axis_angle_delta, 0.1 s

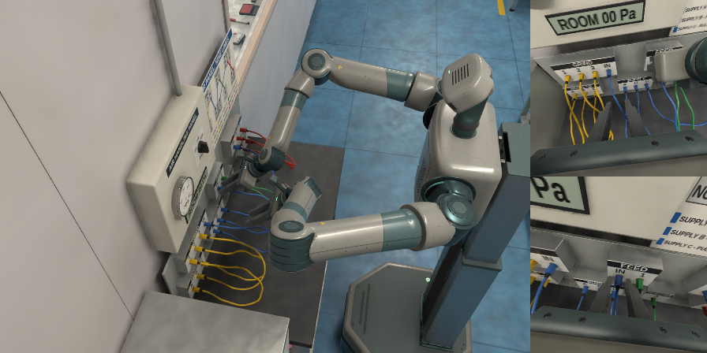R 778 14 199, 71 3 -71, 4 -100 -1, 30. L 638 150 233, 70 1 -71, 1 -100 0, 30. Base. Camera 324 1038 1515, 18 -63 -75, -97 -23 -4

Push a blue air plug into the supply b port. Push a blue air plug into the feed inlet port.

right position: -0.1 0.0 0.2; rotation: 0.39 0.91 -0.16 0.1
left position: -0.1 0.5 0.0; rotation: -0.08 0.11 0.99 0.5
base: 0.0 0.0 0.0
